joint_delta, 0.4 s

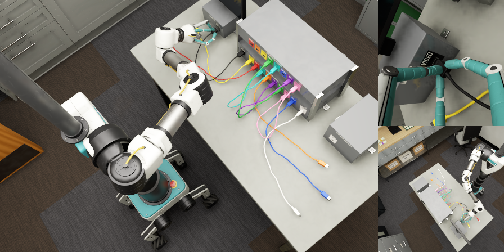R joints 78 -16 -118 68 29 -75 -69, 685 266 51, 81 -2 -59, -59 -2 -81, 8, tips 0 -3 195, 15 6 198, -12 5 198. Torso joints 396. Base. Camera 144 -611 1428, 11 38 -92, 79 -60 -15

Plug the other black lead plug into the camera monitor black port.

R500499500483502513492499t500503499i471493488m528494488 B500500500
